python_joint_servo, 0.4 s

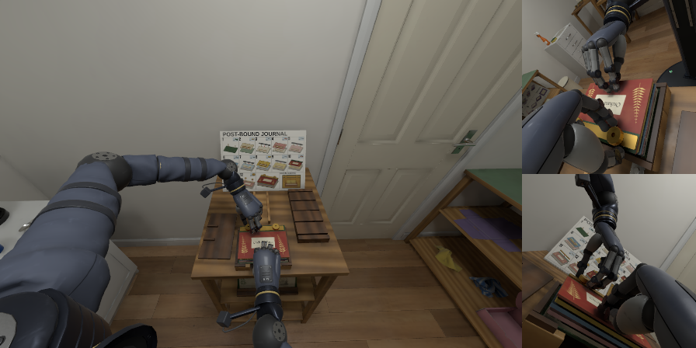R joints -12 0 -54 110 -69 -36 57, 398 121 77, 68 25 -69, 65 24 72, 0, tips 12 49 121, 21 49 125, 3 53 127, -13 46 121, -28 49 109. L joints 87 47 -110 85 135 -66 -98, 475 189 84, -4 -8 -100, 46 88 -8, 29, tips 15 -25 125, 23 -69 126, 7 -69 125, -10 -40 66, -21 -39 59. Torso joints 760. Base. Camera 131 27 632, 74 25 -63, 32 -95 0
right.servo_j([-0.208, -0.004, -0.939, 1.924, -1.198, -0.631, 0.996])
right.gripper.move(0.000)
right.move_thumb(0.012, 0.049, 0.121)
right.move_index(0.021, 0.049, 0.125)
right.move_middle(0.003, 0.053, 0.127)
right.move_ring(-0.013, 0.046, 0.121)
right.move_little(-0.028, 0.049, 0.109)
left.servo_j([1.514, 0.819, -1.925, 1.489, 2.363, -1.144, -1.708])
left.gripper.move(0.029)
left.move_thumb(0.015, -0.025, 0.125)
left.move_index(0.023, -0.069, 0.126)
left.move_middle(0.007, -0.069, 0.125)
left.move_ring(-0.010, -0.040, 0.066)
left.move_little(-0.021, -0.039, 0.059)
torso.move(0.760)
base.move(0.000, 0.000, 0.000)

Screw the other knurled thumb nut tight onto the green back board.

right.servo_j([-0.208, -0.003, -0.936, 1.921, -1.194, -0.632, 0.997])
right.move_thumb(0.015, 0.048, 0.121)
right.move_index(0.021, 0.044, 0.124)
right.move_middle(0.004, 0.047, 0.124)
left.servo_j([1.514, 0.817, -1.925, 1.489, 2.363, -1.145, -1.706])
left.gripper.move(0.004)
left.move_thumb(0.022, -0.068, 0.106)
left.move_index(0.020, -0.050, 0.120)
